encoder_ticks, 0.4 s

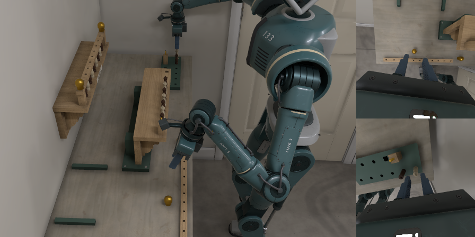R joints 61 74 -81 66 90 -70 -9, 419 -585 101, 0 0 -100, 1 -100 0, 26. L joints 10 35 9 129 44 -115 9, 397 329 223, 35 -5 -94, -17 -99 -1, 36. Torso joints 484. Base. Camera 376 1170 1094, 1 -77 -64, -100 -3 2
2744,2890,1130,2797,3077,1253,1941,26,2165,2446,2146,3515,2547,739,2156,36,484,0,0,2048

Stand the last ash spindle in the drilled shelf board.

2710,2858,1126,2753,3084,1287,1926,26,2165,2446,2147,3516,2547,739,2156,36,484,0,0,2048
